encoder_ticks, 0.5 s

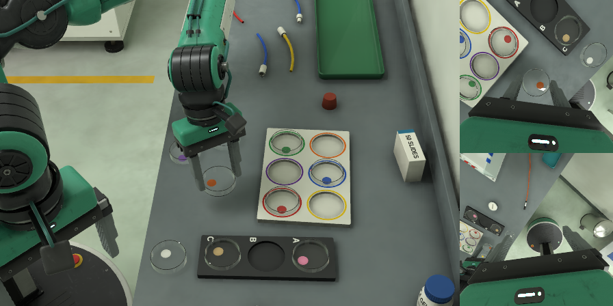R joints 115 12 -92 81 -66 97 -110, 577 24 1125, 0 0 -100, 0 -100 0, 110. L joints 26 90 -33 138 77 -74 35, 399 374 877, 22 -7 -97, -26 -96 1, 59. Torso joints 554. Camera 999 -64 1685, -55 43 -71, 66 75 -6
3357,2185,1002,2964,1293,3154,792,110,2345,3070,1676,3623,2929,1202,2444,59,554

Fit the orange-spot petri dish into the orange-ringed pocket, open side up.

3357,2185,1002,2964,1293,3154,791,110,2360,3192,1611,3456,3062,1308,2200,55,554
